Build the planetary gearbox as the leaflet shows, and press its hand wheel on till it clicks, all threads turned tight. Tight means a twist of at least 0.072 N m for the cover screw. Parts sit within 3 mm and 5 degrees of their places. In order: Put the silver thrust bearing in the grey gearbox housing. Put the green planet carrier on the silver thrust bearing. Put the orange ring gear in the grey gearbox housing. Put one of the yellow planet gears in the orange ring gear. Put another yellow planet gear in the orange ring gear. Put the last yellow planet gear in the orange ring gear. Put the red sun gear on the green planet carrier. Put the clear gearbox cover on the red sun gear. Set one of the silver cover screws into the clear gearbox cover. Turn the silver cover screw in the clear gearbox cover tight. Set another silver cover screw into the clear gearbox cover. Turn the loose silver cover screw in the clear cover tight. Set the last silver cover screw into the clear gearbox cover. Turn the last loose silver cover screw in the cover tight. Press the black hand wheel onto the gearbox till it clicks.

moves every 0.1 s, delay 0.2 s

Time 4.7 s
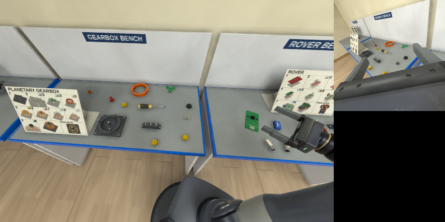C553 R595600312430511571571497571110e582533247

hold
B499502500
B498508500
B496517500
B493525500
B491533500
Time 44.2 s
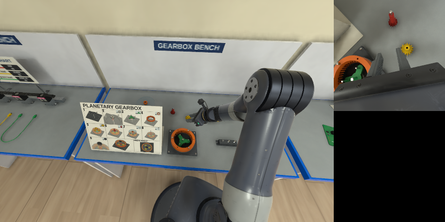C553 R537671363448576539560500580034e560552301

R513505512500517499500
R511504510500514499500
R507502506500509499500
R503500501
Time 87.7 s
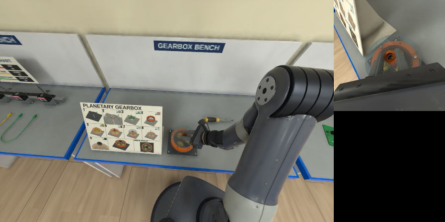C553 R524665331433562541552500585029e560545293

R501504500
R501505499
R500505499
R500504499
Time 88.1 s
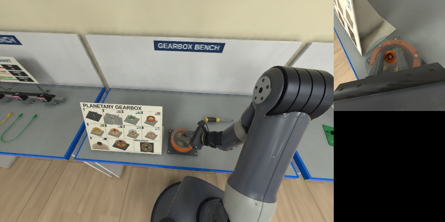C553 R524667331433562541552500585029e561547295

R500504499
R501505499
R501505500
R500505500
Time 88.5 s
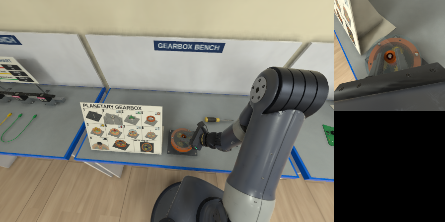C553 R524669331433562541552500585029e561549297

R500505499
R500503499
hold
R500499499
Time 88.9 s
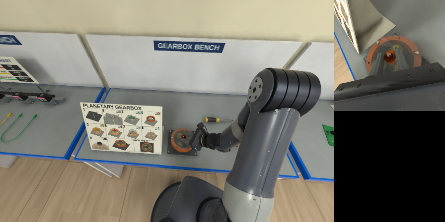C553 R524672331433561541552500585029e562551300

hold
R500499499500500500500
hold
hold
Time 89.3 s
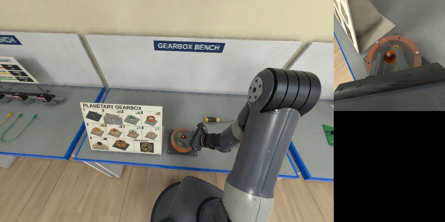C553 R524671331433562541552500585029e562551299

hold
R500500500500500500510
R500500500500500500505
hold
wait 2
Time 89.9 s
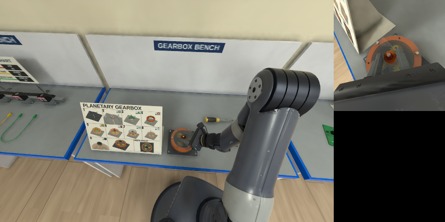C553 R524672331433562541552500585034e562551300

hold
R500490499
R502481499500500499490
R511477498499501496500
R521478499497502492500
R530487499495503488500
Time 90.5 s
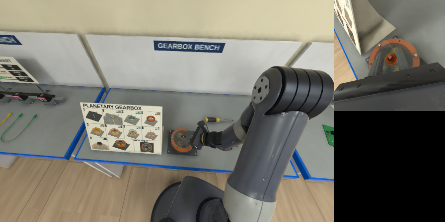C553 R525667331434563541552500585027e561547295

R536496499494504486500
R539502499493504485500
R540504499492504485500
R540506498491504485500
